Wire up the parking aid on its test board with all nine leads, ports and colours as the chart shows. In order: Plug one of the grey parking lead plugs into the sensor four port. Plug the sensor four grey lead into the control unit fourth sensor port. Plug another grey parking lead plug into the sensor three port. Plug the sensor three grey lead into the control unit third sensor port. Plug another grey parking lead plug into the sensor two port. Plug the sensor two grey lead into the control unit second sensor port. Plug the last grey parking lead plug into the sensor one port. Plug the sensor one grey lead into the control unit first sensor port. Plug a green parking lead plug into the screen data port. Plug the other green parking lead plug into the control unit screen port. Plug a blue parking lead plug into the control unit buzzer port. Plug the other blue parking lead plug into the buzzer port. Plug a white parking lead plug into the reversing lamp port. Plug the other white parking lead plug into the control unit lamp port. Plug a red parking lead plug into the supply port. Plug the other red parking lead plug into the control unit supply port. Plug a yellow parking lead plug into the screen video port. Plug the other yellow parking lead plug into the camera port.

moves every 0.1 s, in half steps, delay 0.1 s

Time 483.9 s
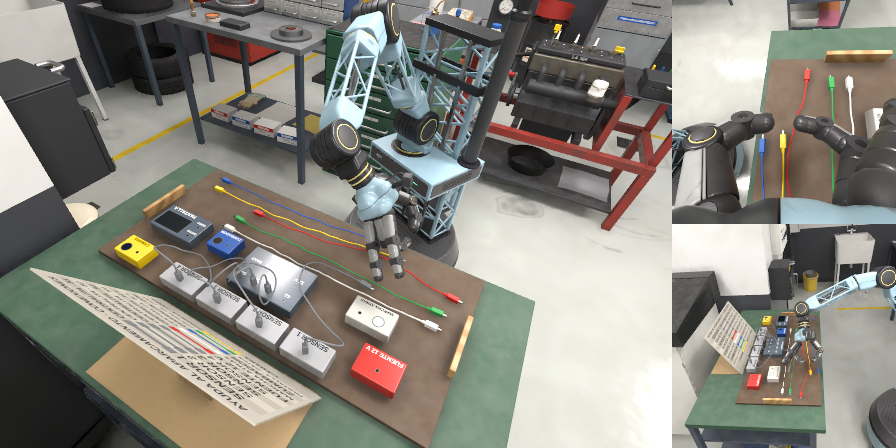C543 R555645398569569476454515413023t500476658i530624657m500522660r470625657e532565523

R507544505
R500528500
R500520502
R500510512
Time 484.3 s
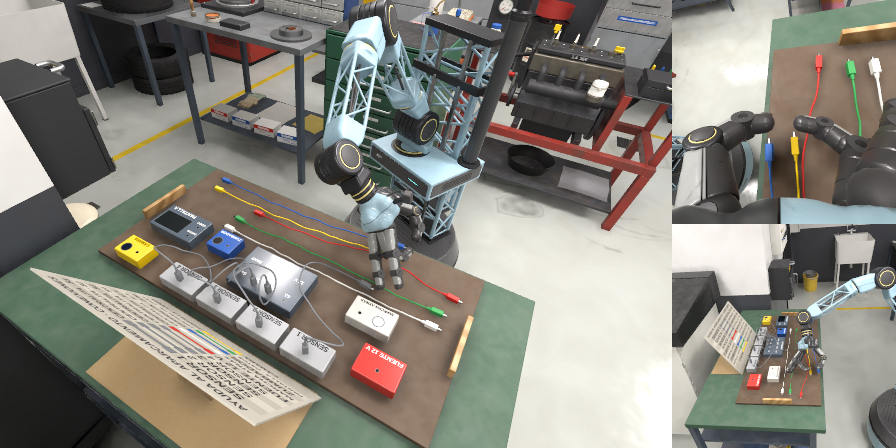C543 R558655400570568477452521415023t500476658i530624657m500522660r470625657e531567522

R500504524
R498500532
R498500534
R500500533
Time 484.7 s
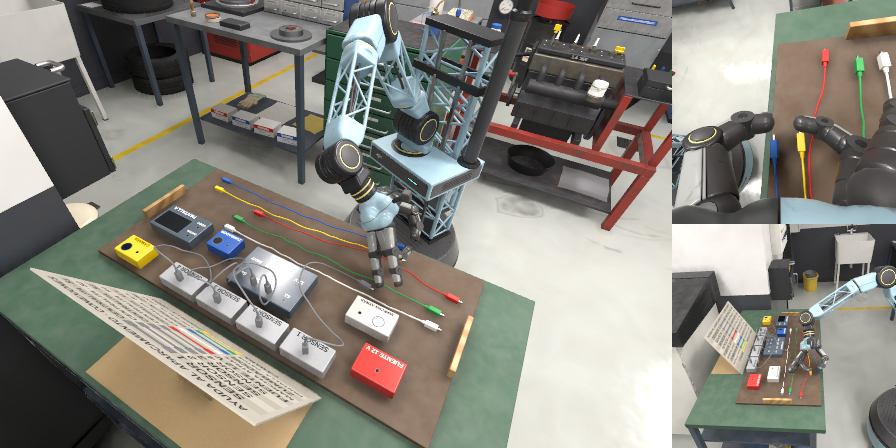C543 R558656405570568477452520414023t500476658i530624657m500522660r470626656e532564526

R500500533
R498498532r500498501
R498500532
R498500532r500499501
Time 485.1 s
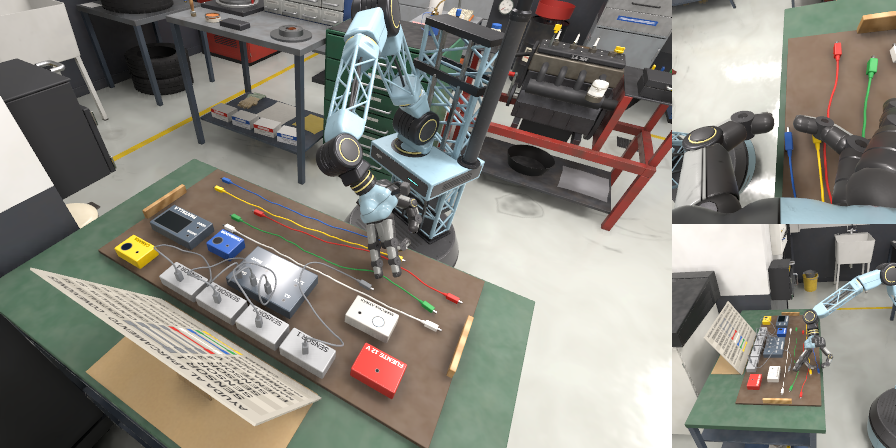C543 R558656411570568477452520414023t500476658i530624657m500522660r470625657e533562530

R501496529
R501480516
R496462497
R479452472495502503500
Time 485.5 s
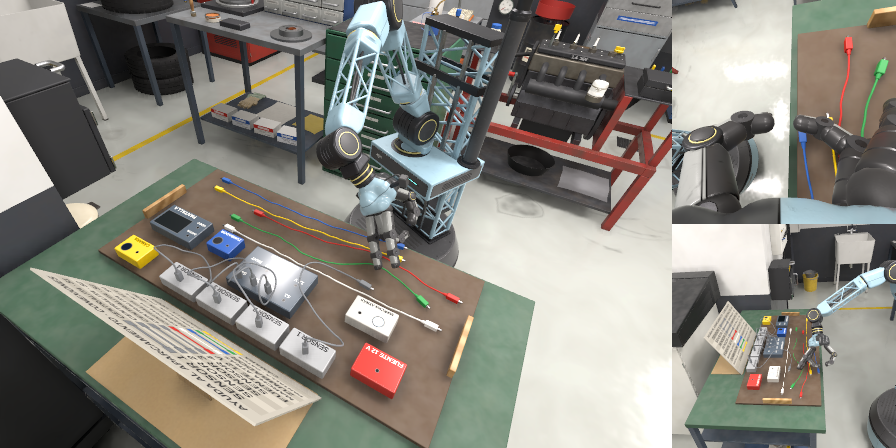C543 R557655416570568477452520415023t500476658i530624657m500522660r470624657e535559534

R456456452489504506500r500500499
R432470427482506509500r500501499
R418488412478506512500r500501499
R413504405475508516500
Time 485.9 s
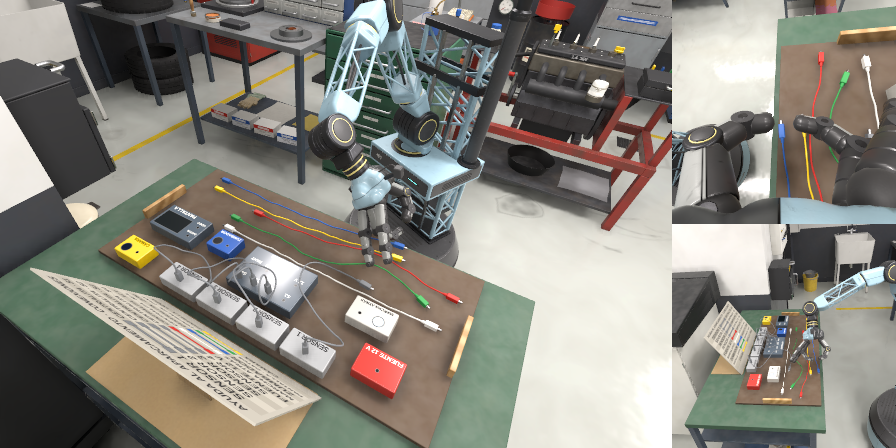C543 R549646407566569471449512415023t500476658i530624657m500522660r470624657e534560532

R415516408475508516500
R427532420478508512500
R440548435482506509500
R461550457489504506500
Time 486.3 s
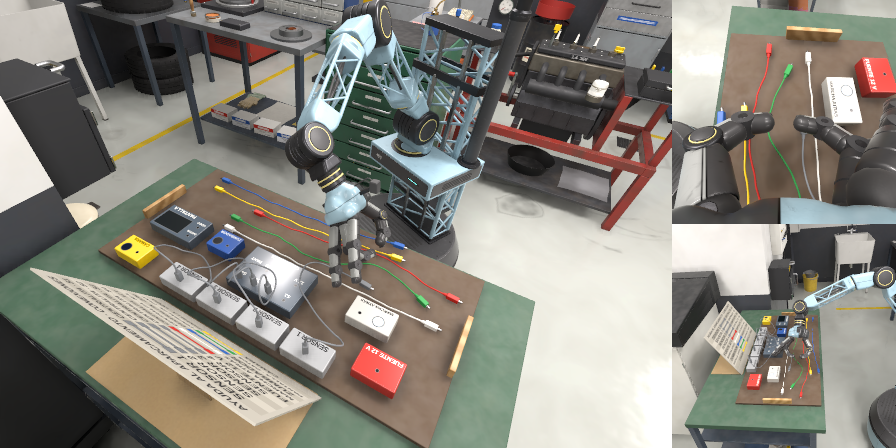C543 R530650386557569456445492417023t500476658i530624657m500522660r470625657e524571522

R476544475
R490528490
R496510497498502502500
hold
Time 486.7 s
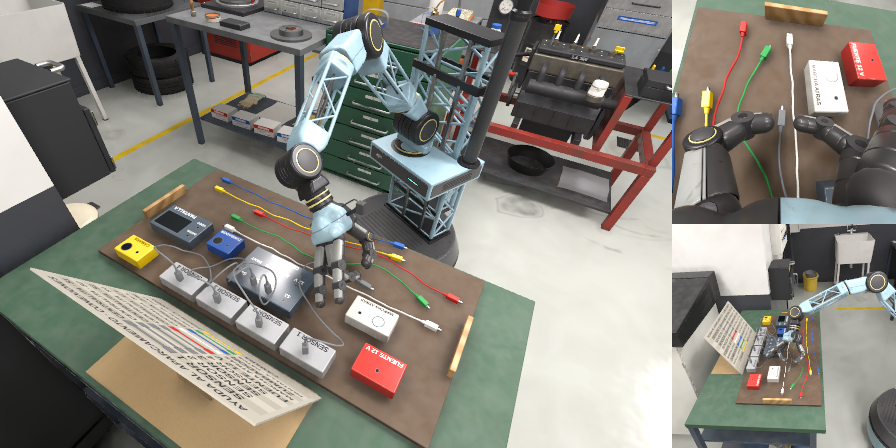C543 R526658381556569453445489417023t500476658i530624657m500522660r470625657e521575519

R500500500
hold
hold
R502516498500504500500
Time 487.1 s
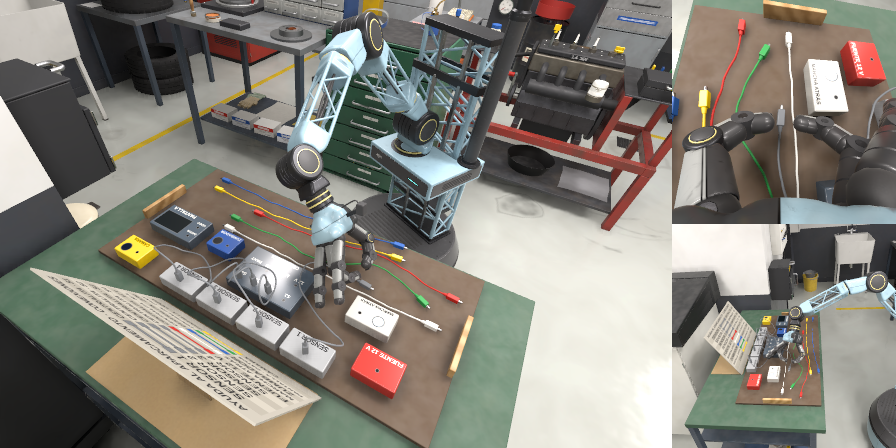C543 R526658381555569453444488418023t500476658i530624657m500522660r470625657e521575520

R502534498502506500500
R502542498
R502536500
R500522500
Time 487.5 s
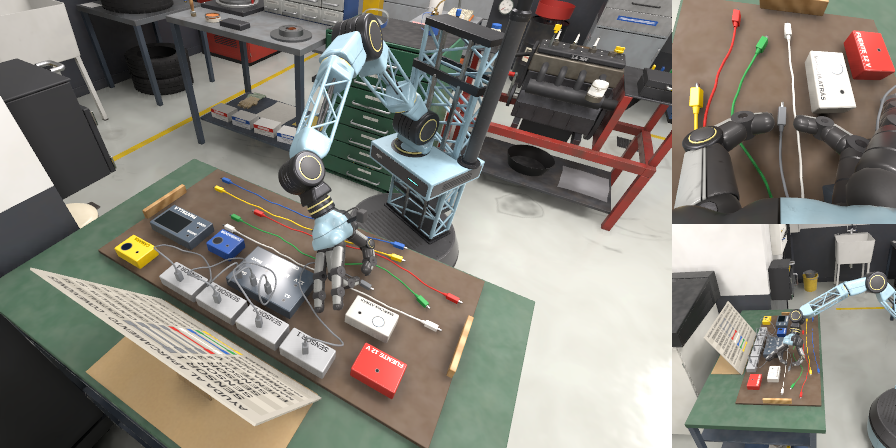C543 R526664381554569452442488419023t500476658i530624657m500522660r470625657e520576519

hold
hold
hold
hold
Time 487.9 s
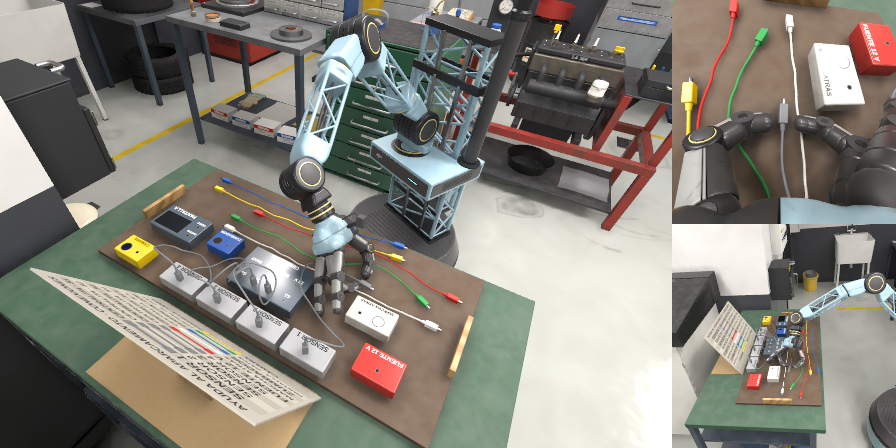C543 R526666381554569452442488419023t500476658i530624657m500522660r470625657e520577518

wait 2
Rt500503500m500497500
Rt500505500m500495500
hold
Rt500504500m500495500
Rt500503500m500495500
